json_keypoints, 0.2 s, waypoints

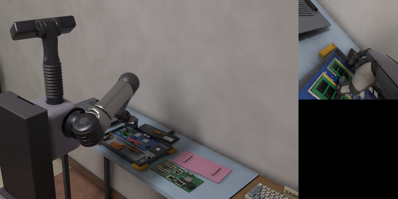R 553 69 22, 12 9 -99, 99 -8 11, 21, tips 14 16 90, 14 63 92, 5 37 62, -8 34 55. Base. Camera -699 -1060 991, 70 57 -43, 64 -77 3
{"arm": {"points": [538.7, 58.8, 141.0, 532.3, 70.8, 20.0, 572.9, 67.7, 24.5], "thumb": [13.6, 16.2, 90.3], "index": [13.9, 62.8, 91.8], "middle": [5.2, 36.8, 62.5], "ring": [-8.2, 33.9, 55.3]}, "base": [0.0, 0.0, 0.000]}

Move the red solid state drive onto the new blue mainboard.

{"arm": {"points": [538.0, 58.5, 159.6, 531.7, 70.6, 38.6, 572.8, 67.4, 43.2], "thumb": [13.6, 16.1, 90.6], "middle": [5.2, 37.0, 62.5], "ring": [-8.2, 34.0, 54.9]}}
